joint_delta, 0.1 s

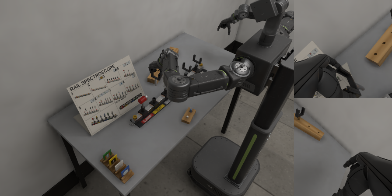R joints 122 95 -119 125 69 -62 35, 441 -383 211, 0 0 -100, 100 0 0, 51, tips 13 -4 105, 12 83 106, 6 36 62, -8 34 55, -18 32 50. L joints 104 70 -109 122 57 -63 66, 504 281 188, 0 0 -100, -100 -8 0, 38, tips 13 -5 105, 13 -75 106, 5 -38 53, -8 -36 47, -18 -35 43. Torso joints 772. Base. Camera -224 1142 1113, 48 -52 -71, -74 -68 -1

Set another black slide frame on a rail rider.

R500499500499499500501500t500500500i500499500m500501499r500500500l500500499 L518655509540555533328485t501485499i501515499m500500500r500500500l500500500 B500500500
